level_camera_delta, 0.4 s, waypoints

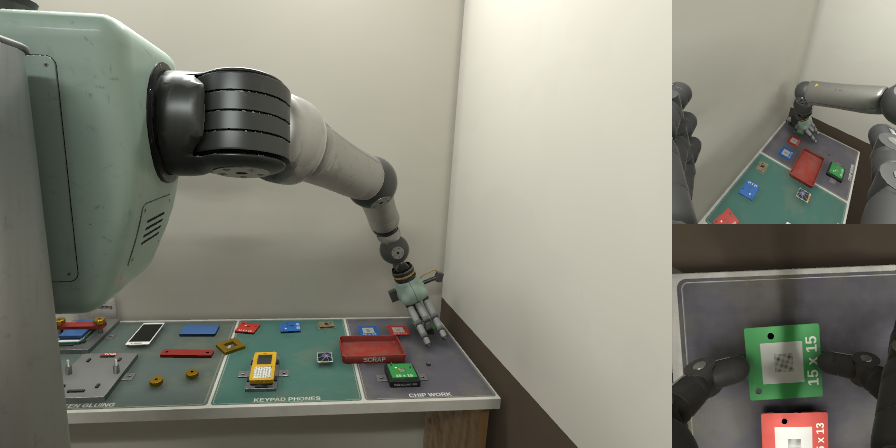R 252 481 1028, 40 91 4, 12 -1 -99, 46, tips 0 -33 130, 23 87 141, 0 31 131, -23 93 137. L -267 -16 898, 84 21 49, 52 -11 -85, 126, tips 0 76 145, 23 -74 147, 0 -74 147, -23 -74 147. Base. Camera 500, 0 20 98, 100 -2 0

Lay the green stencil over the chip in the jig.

R483450456506500494485t500503499i500504498m500494498r500493504 L500500499500500500500 B500500500
